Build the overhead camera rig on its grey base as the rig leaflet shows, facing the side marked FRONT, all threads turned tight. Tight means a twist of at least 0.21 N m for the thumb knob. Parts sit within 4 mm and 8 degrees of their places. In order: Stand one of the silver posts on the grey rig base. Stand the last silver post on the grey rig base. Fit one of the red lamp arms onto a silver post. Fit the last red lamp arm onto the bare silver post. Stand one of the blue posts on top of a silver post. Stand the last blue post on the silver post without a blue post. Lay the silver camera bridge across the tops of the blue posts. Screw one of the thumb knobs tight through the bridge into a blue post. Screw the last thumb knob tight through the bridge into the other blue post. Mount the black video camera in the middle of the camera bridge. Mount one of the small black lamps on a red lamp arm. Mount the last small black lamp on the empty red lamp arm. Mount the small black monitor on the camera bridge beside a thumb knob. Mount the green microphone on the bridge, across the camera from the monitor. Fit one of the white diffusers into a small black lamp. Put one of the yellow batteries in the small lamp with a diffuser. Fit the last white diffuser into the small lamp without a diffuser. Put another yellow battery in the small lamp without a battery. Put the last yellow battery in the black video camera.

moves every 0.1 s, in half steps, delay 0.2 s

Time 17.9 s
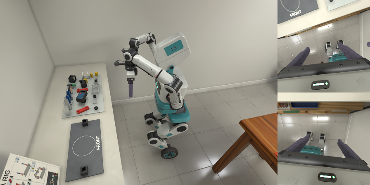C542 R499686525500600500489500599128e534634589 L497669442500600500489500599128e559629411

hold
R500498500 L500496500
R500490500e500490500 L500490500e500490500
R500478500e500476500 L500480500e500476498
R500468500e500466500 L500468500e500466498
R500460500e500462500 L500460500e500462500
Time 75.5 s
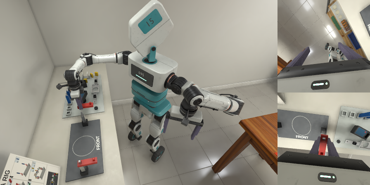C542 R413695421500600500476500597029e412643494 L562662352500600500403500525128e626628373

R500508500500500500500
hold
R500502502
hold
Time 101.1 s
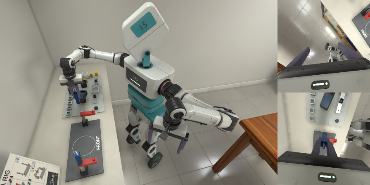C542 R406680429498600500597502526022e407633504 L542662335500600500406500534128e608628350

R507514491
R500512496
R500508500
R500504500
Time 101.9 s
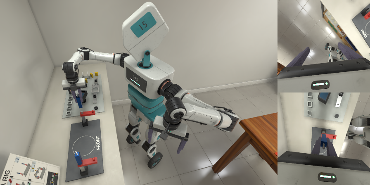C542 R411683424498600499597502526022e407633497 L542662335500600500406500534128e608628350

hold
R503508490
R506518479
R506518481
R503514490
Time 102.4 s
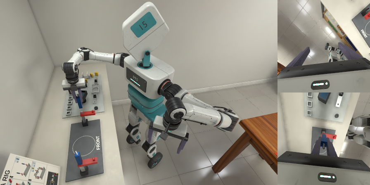C542 R411684423498600499597502526022e407634497 L542662335500600500406500534128e608628350

R500514496
R500514500
R500512500
R500512500
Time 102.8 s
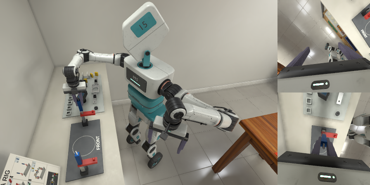C542 R412688420498600499597502526022e407635494 L542662335500600500406500534128e608628350

R500512500
R500512500
R500508500
hold
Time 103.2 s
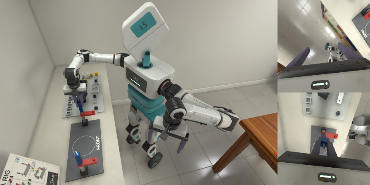C542 R412691420498600499597502526022e407637495 L542662335500600500406500534128e608628350

hold
R500510500
R500520500
R500520500
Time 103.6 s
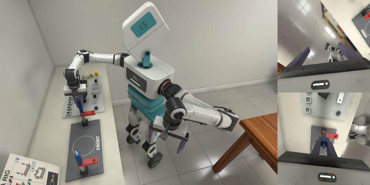C542 R412692420498600499597502526022e407637495 L542662335500600500406500534128e608628350

R500514500e500498502
R500508500
hold
hold
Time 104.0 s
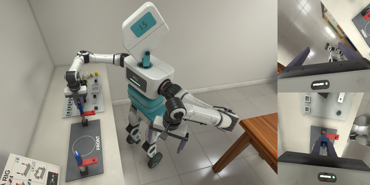C542 R411696420498600499597502526022e407638495 L542662335500600500406500534128e608628350

hold
R500502500500500500516
hold
hold
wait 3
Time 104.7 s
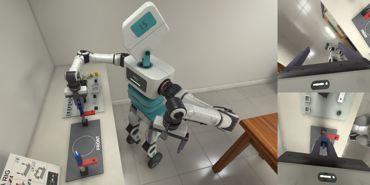C542 R412696420498600499597503526022e407638495 L542662335500600500406500534128e608628350

hold
hold
R500486500
R500466500
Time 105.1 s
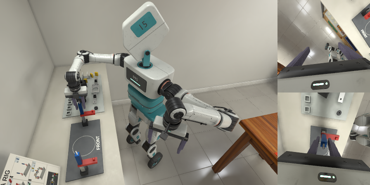C542 R412697420498600499597502526038e407638495 L542662335500600500406500534128e608628350

R500444504
R501428510
R499440530500500500540
R497476560500500500540
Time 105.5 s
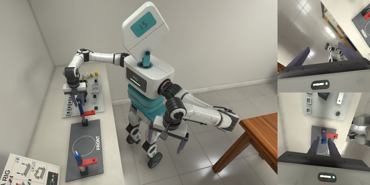C542 R411687421498600499597502526038e407635495 L542662335500600500406500534128e608628350

R494508588502502500540
R494528608502504498540
R495540618500502498540
R495544622500502498534
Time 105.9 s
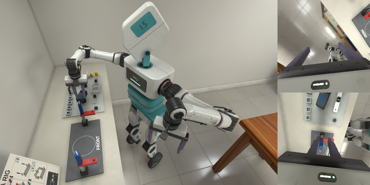C542 R411684436497600499597503525045e407634506 L542662335500600500406500534128e608628350

R495542622
R495542620502502498500
R495542622502504498500
R495542622
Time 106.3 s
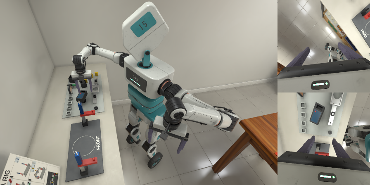C542 R409693463498600498597502523085e413640534 L542662335500600500406500534128e608628350

R495542622502502498500
R495542622502504498500
R495542620e598514575 Le500500500
R495542620502502500500
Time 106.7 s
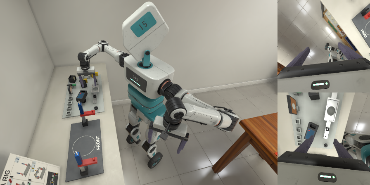C542 R408702490499600499598501521090e431645559 L542662335500600500406500534128e608628350

R496538612502502500500
R497534598502502498500
R496528570
R498526540502502500500
